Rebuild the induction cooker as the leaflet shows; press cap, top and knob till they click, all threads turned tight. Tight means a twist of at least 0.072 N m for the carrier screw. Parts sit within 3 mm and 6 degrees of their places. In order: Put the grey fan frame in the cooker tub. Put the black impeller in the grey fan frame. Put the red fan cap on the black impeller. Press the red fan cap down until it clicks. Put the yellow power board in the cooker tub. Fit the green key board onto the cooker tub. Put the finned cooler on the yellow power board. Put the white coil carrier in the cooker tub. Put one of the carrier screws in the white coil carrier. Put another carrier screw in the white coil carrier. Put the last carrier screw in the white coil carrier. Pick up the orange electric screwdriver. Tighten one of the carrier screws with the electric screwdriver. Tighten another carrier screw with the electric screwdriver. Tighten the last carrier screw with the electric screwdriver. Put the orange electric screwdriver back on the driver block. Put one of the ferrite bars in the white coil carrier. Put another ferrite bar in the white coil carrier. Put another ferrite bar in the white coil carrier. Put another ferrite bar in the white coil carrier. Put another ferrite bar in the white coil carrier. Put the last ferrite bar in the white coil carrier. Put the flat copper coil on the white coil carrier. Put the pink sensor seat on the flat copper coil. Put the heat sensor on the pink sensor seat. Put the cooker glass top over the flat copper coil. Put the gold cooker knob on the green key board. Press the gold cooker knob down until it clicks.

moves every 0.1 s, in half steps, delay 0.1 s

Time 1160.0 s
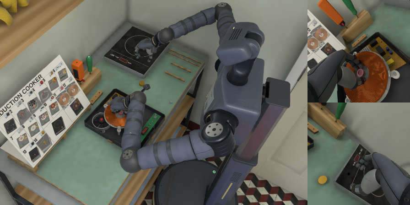C552 R515821578499600500410499543049t515514624i524579625m506579625r490541565l478540559e610755600 L489837498500600500584500446022t515472625i524436625m506434625r490457557l478459552e505784403

L500466500r500502504l500502503e490478501
L500480500r500500504l500501502
L500492500i500499500r500500504l500500502
Lr500499503
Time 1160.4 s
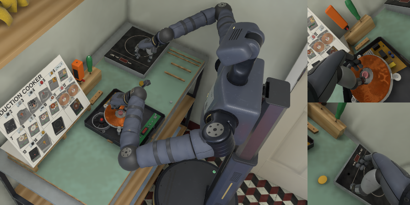C552 R515821578499600500410499543049t515514624i524579625m506579625r490541565l478540559e610756600 L489830498500600500584500446023t515473625i524435625m506434626r490459561l478460555e503780403

Lr500500502l500500502
Lr500500502
Lt500504501i499494502m500503497
Lt500516502i497481503m499515486r500501501l501500501
Lt500529500i494470500m499523467r500501501
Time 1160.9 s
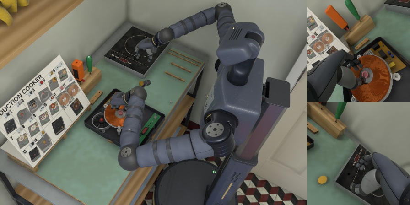C552 R515821578499600500410499543049t515514624i524579625m506579625r490541565l478540559e610756600 L489830498500600500584500446025t515474625i524432626m506435625r490458565l478460557e503780404

Lt500533498i495470497m500517457
Lt500524497i494480496m501506470l500500501
Lm501501487
Lm500500495
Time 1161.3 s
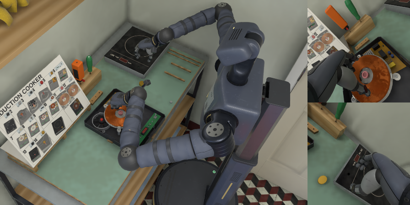C552 R515821578499600500410499543049t515514624i524579625m506579625r490541565l478540559e610756600 L489830498500600500584500446067t515509624i518397625m506457580r490459566l479460558e503780404

Lm500499496l500501501
hold
L502500500t501497501i500509502
L519500508500504500500t500488501i499517499
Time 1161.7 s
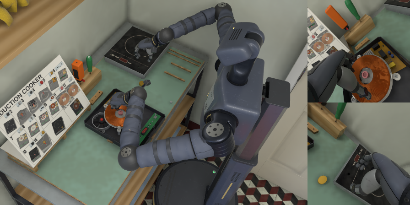C552 R515821578499600500410499543049t515514624i524579625m506579625r490541565l478540559e610756600 L489830498500600500584500446072t515512623i515394624m506457575r490459566l478461559e503780404

L540500519500510500500t500485501i500515497l501500500
L556500525500514500500t500488498i500512489
L561500527500514500500t500491493i501512484
L563500529500514500500t500489486i501511488
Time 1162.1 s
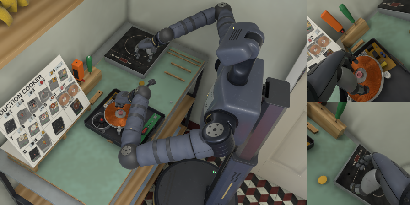C552 R515821578500600500410499543049t515514624i524579625m506579625r490541565l478540559e610756600 L496830502500600500581500441047t515497624i515414620m506456574r490459566l479461559e503781406

L565498532500516500500t501490485i502510494
L565498530500516500500t501489489i501509499e504504535
L563500529500516500500t501489495i501506500e504502537
L563500529500516500500t501490499i501505500e506504537
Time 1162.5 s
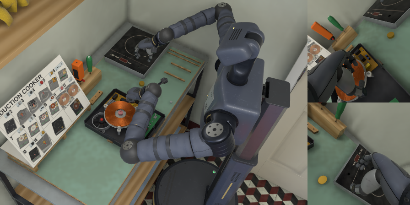C552 R515821578500600500410499543049t515514624i524579625m506579625r490541565l478540559e610755600 L509830508500600500573500432026t516484608i517429608m506456574r490459566l479461559e504783413

L563500529500516500500t500496500i500501499e508506539
L563498529500516500500t499501499i500503498m500500498r500500499l500500499
L563498529500516500500t500499499i500503500m500500499r500500501l500500501
R500498500 L565500530500516498500t501497500m500500501r500500501l500500501
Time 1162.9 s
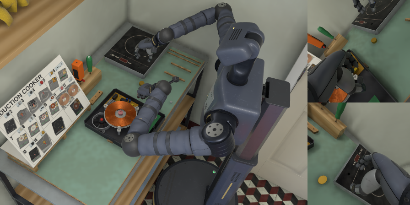C552 R515821578500600500410499543049t515514624i524579625m506579625r490541565l478540559e610756600 L521830514500600500566500425016t517475607i517433607m506456574r490459566l479461559e506784421

L565500530500514498500t501496500m500500501
L563502529500514500500t501500500
L563504529500516500500t500498499i500503499m500500499r500500498l500500498
L561514527500516500500t500498500i500501500m500500501r500501500l500500499e530528534
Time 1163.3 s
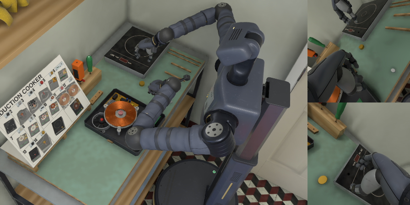C552 R515821578500600500410499543049t515514624i524579625m506579625r490541565l478540559e610756600 L535830520500600500557500418012t517473606i518435608m506457574r490459566l479461560e509786431

L558522525500514500500i500502499m500499500r500500499e543552525
L544528519500510500500i500499500m500500501r500500501l500500501e547558514
L531528514502508500500e542552503
L521530510e535544496
